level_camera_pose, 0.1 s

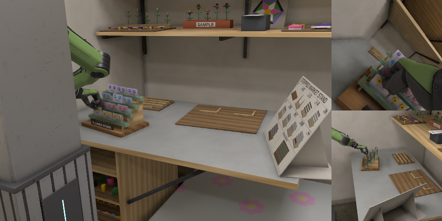R -364 464 1557, 34 92 21, 50 -36 79, 0, tips 21 48 120, 21 59 125, 6 34 78, -10 33 67. Base. Camera 559, -1 30 95, 100 3 0
R409616639534592521550464579000t500500500i500500500m500500500r500500500 B500500500

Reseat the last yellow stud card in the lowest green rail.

R409617639530593523551464578000t500505498i500494498
